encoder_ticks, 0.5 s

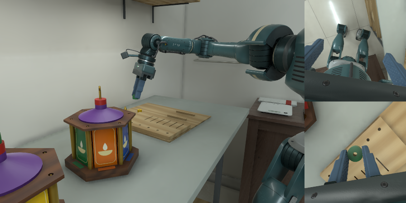R joints 79 97 -73 107 -93 78 19, 395 -513 147, 30 -4 -95, -14 -99 0, 26. L joints 154 11 -113 77 -29 101 -121, 352 26 451, 0 0 -100, 0 -100 0, 110. Torso joints 377. Base. Camera 749 263 345, -46 -85 -26, -88 48 1
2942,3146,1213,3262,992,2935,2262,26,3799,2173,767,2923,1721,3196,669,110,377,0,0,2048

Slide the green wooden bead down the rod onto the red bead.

2998,2917,1281,3188,947,3075,2349,0,3798,2177,766,2936,1720,3186,672,110,382,0,0,2048
